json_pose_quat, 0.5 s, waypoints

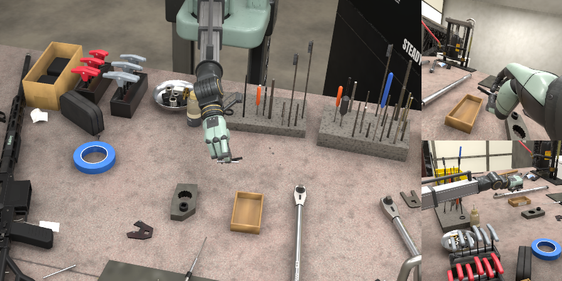R 978 273 131, 43 42 -80, 87 5 49, 1, tips 17 34 106, 20 56 109, 6 45 63, -10 43 56. Camera 2250 497 1297, -75 -16 -64, -23 97 3
{"arm": {"position": [0.978, 0.273, 0.131], "rotation": [0.031, 0.615, 0.723, 0.315], "gripper": 0.001, "thumb": [0.017, 0.034, 0.106], "index": [0.020, 0.056, 0.109], "middle": [0.006, 0.045, 0.063], "ring": [-0.010, 0.043, 0.056]}}

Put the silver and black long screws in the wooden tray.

{"arm": {"position": [1.036, 0.335, 0.063], "rotation": [0.092, 0.510, 0.836, 0.180], "gripper": 0.000, "thumb": [0.018, 0.038, 0.104], "index": [0.020, 0.049, 0.104], "ring": [-0.010, 0.043, 0.057]}}
